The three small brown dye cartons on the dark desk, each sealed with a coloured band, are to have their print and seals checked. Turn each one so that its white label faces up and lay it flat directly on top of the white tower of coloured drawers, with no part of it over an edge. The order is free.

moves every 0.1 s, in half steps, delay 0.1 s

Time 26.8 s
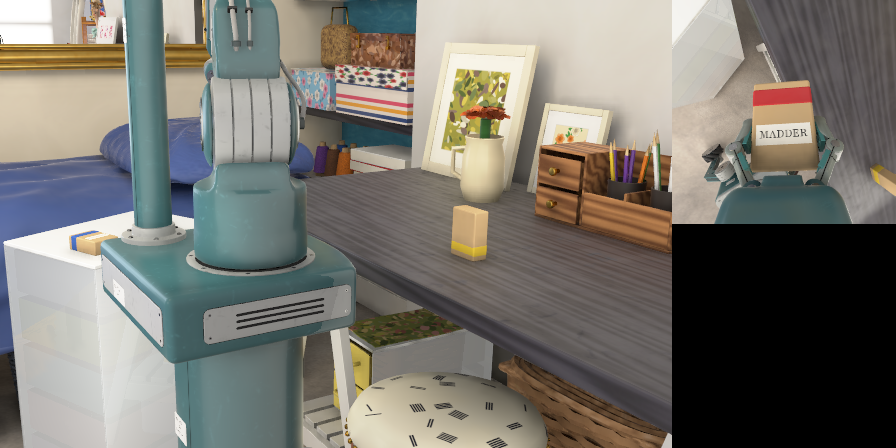C514 R462563621521588542594471515058

R406536513507466518500
R409538516507466521500
R413538520507468521500
R416540526507470521500
R416540531508470523500
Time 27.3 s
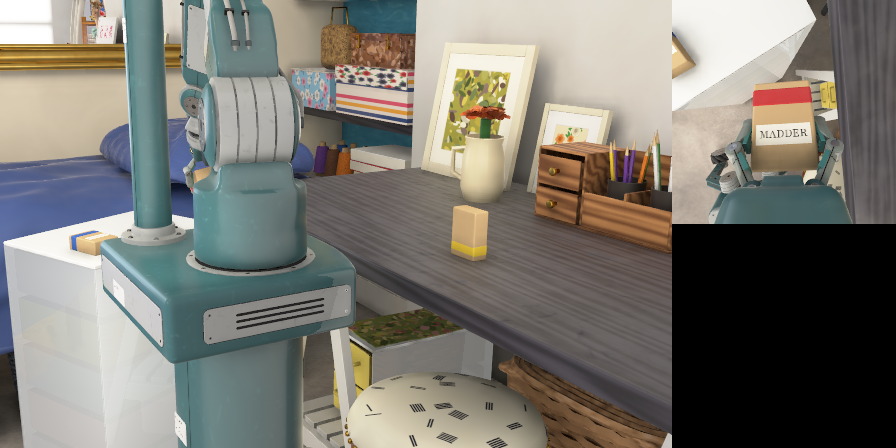C514 R433574626489586550588485545058

R417540538510470524500
R420538547512472524500
R423536555514474526500
R424532563512474527500
R425530567514474526500
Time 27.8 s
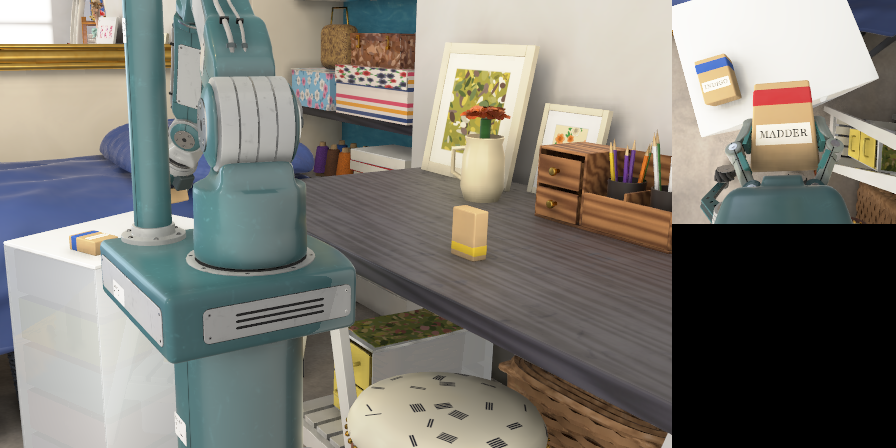C514 R410586637458576550574498567058

R428532567515476524500
R436542557512480519500
R447552543510484513500
R469558525
R491558508503498503500
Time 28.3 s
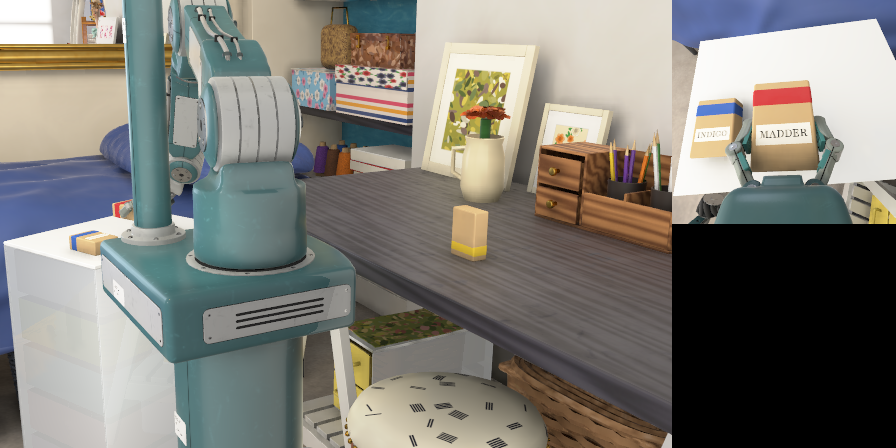C514 R392596651436562545559503580058

R503548503
R504534501
R503516500
hold
hold
